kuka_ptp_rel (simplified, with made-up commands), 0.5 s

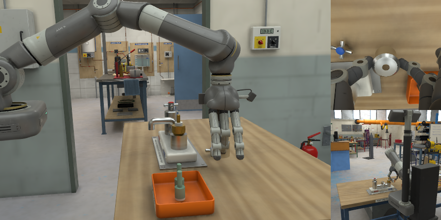R joints -1 56 -43 71 16 79 39, 686 -261 85, 0 0 -100, -26 -96 0, 48, tips 0 -37 176, 30 105 171, 0 34 178, -30 105 171. Torso joints 791. Camera 304 -1018 349, 27 95 -19, 96 -28 -3

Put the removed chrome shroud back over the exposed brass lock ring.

PTP_REL {A1 -8.01, A2 -13.12, A3 -2.09, A4 9.57, A5 -7.98, A6 2.76, A7 -5.18}
GRIP(32.8)
SET_index({index_x 0.0, index_y -5.6, index_z 2.2})
SET_ring({ring_x 0.0, ring_y -5.8, ring_z 2.6})
